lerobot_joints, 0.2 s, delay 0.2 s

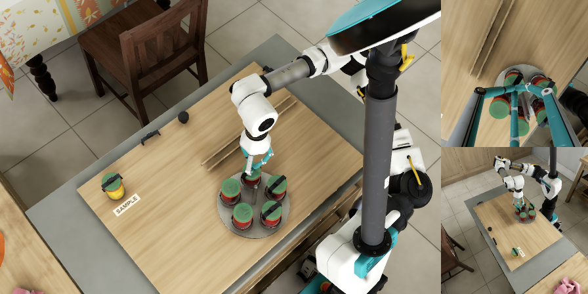R joints 129 27 -91 106 -68 93 81, 468 4 130, 0 0 -100, -100 2 0, 0, tips 0 -4 200, 4 4 200, -6 3 200. Torso joints 149. Base. Camera 33 515 1461, 36 -32 -88, -67 -75 0
{"j1.pos": 129.4, "j2.pos": 26.8, "j3.pos": -91.3, "j4.pos": 106.0, "j5.pos": -68.2, "j6.pos": 93.4, "j7.pos": 80.6, "grip.pos": 0, "thumb_x.pos": 0.0, "thumb_y.pos": -4.1, "thumb_z.pos": 199.8, "index_x.pos": 4.4, "index_y.pos": 3.6, "index_z.pos": 199.9, "middle_x.pos": -5.8, "middle_y.pos": 3.5, "middle_z.pos": 199.7, "t1.pos": 149.4, "forward.pos": 0.0, "left.pos": 0.0, "turn_left.pos": 0.0}

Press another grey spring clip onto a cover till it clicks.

{"j1.pos": 128.3, "j2.pos": 26.8, "j3.pos": -91.9, "j4.pos": 106.5, "j5.pos": -69.4, "j6.pos": 92.5, "j7.pos": 80.8, "grip.pos": 8, "thumb_x.pos": 0.0, "thumb_y.pos": 11.8, "thumb_z.pos": 193.6, "index_x.pos": -14.6, "index_y.pos": -8.5, "index_z.pos": 190.6, "middle_x.pos": 13.3, "middle_y.pos": -7.7, "middle_z.pos": 191.4, "t1.pos": 148.8, "forward.pos": 0.0, "left.pos": 0.0, "turn_left.pos": 0.0}
